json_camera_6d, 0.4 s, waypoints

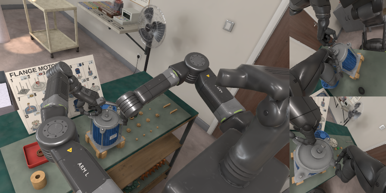R -89 109 843, -17 76 62, 9 -62 78, 0, tips 13 37 105, 19 54 107, 7 46 63, -10 43 56, -22 41 51. L -234 81 835, -10 77 63, -100 -8 -6, 1, tips 21 -35 106, 20 -57 108, 7 -45 63, -11 -43 56, -22 -42 51. Base. Camera 1664, 17 -76 -62
{"right": {"position": [-0.089, 0.109, 0.843], "rotation": [-0.982, -0.187, -0.035, 0.090, -0.618, 0.781], "gripper": 0.000, "thumb": [0.013, 0.037, 0.105], "index": [0.019, 0.054, 0.107], "middle": [0.007, 0.046, 0.063], "ring": [-0.010, 0.043, 0.056], "little": [-0.022, 0.041, 0.051]}, "left": {"position": [-0.234, 0.081, 0.835], "rotation": [0.000, 0.637, -0.771, -0.995, -0.076, -0.063], "gripper": 0.001, "thumb": [0.021, -0.035, 0.106], "index": [0.020, -0.057, 0.108], "middle": [0.007, -0.045, 0.063], "ring": [-0.011, -0.043, 0.056], "little": [-0.022, -0.042, 0.051]}, "base": [0.000, 0.000, 0.000]}

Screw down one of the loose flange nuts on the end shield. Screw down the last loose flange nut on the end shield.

{"right": {"position": [-0.093, 0.108, 0.843], "rotation": [-0.986, -0.149, -0.080, 0.032, -0.631, 0.775], "gripper": 0.000, "thumb": [0.018, 0.043, 0.103], "index": [0.020, 0.048, 0.104], "middle": [0.007, 0.046, 0.064], "ring": [-0.011, 0.042, 0.057], "little": [-0.022, 0.041, 0.051]}, "left": {"position": [-0.233, 0.083, 0.837], "rotation": [0.052, 0.640, -0.767, -0.994, -0.043, -0.103], "gripper": 0.000, "thumb": [0.019, -0.039, 0.104], "index": [0.020, -0.052, 0.105], "middle": [0.007, -0.045, 0.063], "ring": [-0.011, -0.043, 0.056], "little": [-0.022, -0.042, 0.051]}, "base": [0.000, 0.000, 0.000]}
